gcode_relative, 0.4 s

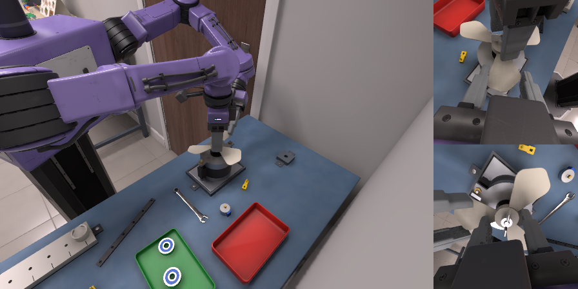R 462 132 134, 0 0 -100, 44 -90 0, 49. L 449 198 125, 4 -80 -59, -100 -3 -2, 49. Base. Camera 646 -289 544, -29 67 -68, 91 41 1

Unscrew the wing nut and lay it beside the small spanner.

T1 G91 G1 X0.0 Y0.0 Z0.0 A0.0 B0.0 C-47.2 S48.6
T2 G91 G1 X40.7 Y78.1 Z22.5 A27.9 B2.1 C16.4 S48.8
